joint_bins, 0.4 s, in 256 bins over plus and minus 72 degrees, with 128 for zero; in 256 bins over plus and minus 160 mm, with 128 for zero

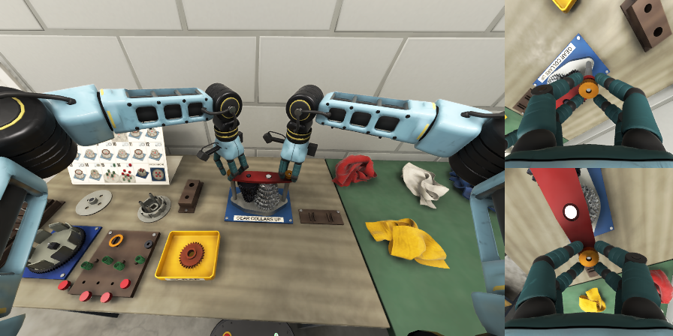R joints 108 35 -103 95 -76 87 -98, 492 -133 180, 0 0 -100, 91 -41 0, 15, tips 18 -15 131, 19 15 131, -19 15 131, -19 -15 131. L joints 112 17 -110 82 -67 81 102, 506 48 181, 0 0 -100, 73 68 0, 15, tips 19 16 131, 19 -16 131, -19 -15 131, -19 15 131. Torso joints 718. Base. Head -2 45. Camera 136 -4 561, 71 -3 -70, -4 -100 0

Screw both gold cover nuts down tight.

124 128 133 127 126 131 46 34 128 128 128 128 128 128 128 128 128 128 128 128 134 125 118 127 137 122 208 34 128 128 128 128 128 128 128 128 128 128 128 128 128 128 128 128 128 128
